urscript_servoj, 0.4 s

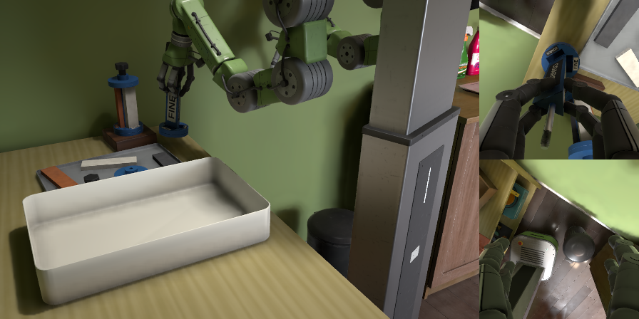R joints 13 -30 93 56 75 -156 135, 457 -250 146, 7 11 -99, 23 -97 -9, 126, tips 18 -74 147, 18 74 147, -18 74 147, -18 -74 147. L joints -5 -7 64 75 106 160 29, 536 172 174, 25 3 -97, -12 99 0, 7, tips 18 11 145, 18 -12 145, -18 -13 145, -18 12 144. Torso joints 685. Base. Camera -529 1033 580, 62 -66 -42, -73 -68 0
servoj([0.2220, -0.5302, 1.6283, 0.9751, 1.3114, -2.7251, 2.3577]) # right
rq_move(0) # right
set_thumb([0.018, -0.074, 0.147]) # right
set_index([0.018, 0.074, 0.147]) # right
set_middle([-0.018, 0.074, 0.147]) # right
set_ring([-0.018, -0.074, 0.147]) # right
servoj([-0.0851, -0.1242, 1.1136, 1.3101, 1.8482, 2.7922, 0.5052]) # left
rq_move(241) # left
set_thumb([0.018, 0.011, 0.145]) # left
set_index([0.018, -0.012, 0.145]) # left
set_middle([-0.018, -0.013, 0.145]) # left
set_ring([-0.018, 0.012, 0.144]) # left
set_torso([0.685])
set_base([0.000, 0.000, 0.0000])

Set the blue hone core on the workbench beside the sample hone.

servoj([0.2221, -0.5286, 1.6121, 0.9870, 1.3044, -2.7174, 2.3504]) # right
servoj([-0.0122, -0.1023, 1.0650, 1.2911, 2.0021, 2.7616, 0.4817]) # left
rq_move(255) # left
set_thumb([0.018, -0.007, 0.135]) # left
set_index([0.018, 0.014, 0.130]) # left
set_middle([-0.018, 0.015, 0.130]) # left
set_ring([-0.018, -0.014, 0.131]) # left
set_torso([0.688])
